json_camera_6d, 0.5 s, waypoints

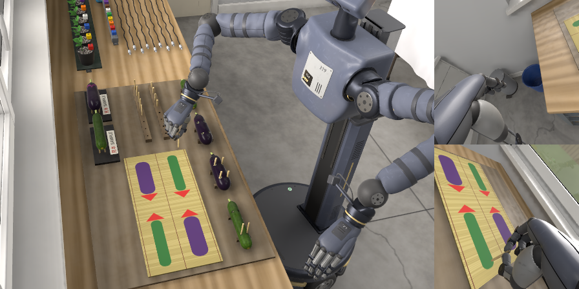R -140 -23 1707, -15 77 63, -57 45 -69, 0, tips 17 37 106, 19 53 108, 6 43 70, -10 40 62, -21 40 56. L 279 296 1268, -6 72 69, 76 -41 50, 96, tips 15 12 123, 21 -106 124, 4 -106 125, -13 -107 122, -28 -104 102. Base. Camera 2042, 6 -72 -69
{"right": {"position": [-0.140, -0.023, 1.707], "rotation": [0.809, 0.458, -0.369, -0.569, 0.452, -0.687], "gripper": 0.000, "thumb": [0.017, 0.037, 0.106], "index": [0.019, 0.053, 0.108], "middle": [0.006, 0.043, 0.070], "ring": [-0.010, 0.040, 0.062], "little": [-0.021, 0.040, 0.056]}, "left": {"position": [0.279, 0.296, 1.268], "rotation": [-0.650, -0.551, 0.524, 0.758, -0.414, 0.505], "gripper": 0.096, "thumb": [0.015, 0.012, 0.123], "index": [0.021, -0.106, 0.124], "middle": [0.004, -0.106, 0.125], "ring": [-0.013, -0.107, 0.122], "little": [-0.028, -0.104, 0.102]}, "base": [0.000, 0.000, 0.000]}

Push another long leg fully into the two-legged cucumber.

{"right": {"position": [-0.027, 0.091, 1.595], "rotation": [0.948, 0.273, -0.166, -0.298, 0.571, -0.765], "gripper": 0.000, "thumb": [0.018, 0.038, 0.105], "index": [0.019, 0.052, 0.107], "middle": [0.006, 0.043, 0.069], "ring": [-0.010, 0.040, 0.063], "little": [-0.021, 0.039, 0.056]}, "left": {"position": [0.279, 0.296, 1.268], "rotation": [-0.650, -0.552, 0.523, 0.758, -0.414, 0.505], "gripper": 0.096, "thumb": [0.015, 0.012, 0.123], "index": [0.021, -0.106, 0.124], "middle": [0.004, -0.106, 0.125], "ring": [-0.013, -0.107, 0.122], "little": [-0.028, -0.104, 0.102]}, "base": [0.000, 0.000, 0.000]}
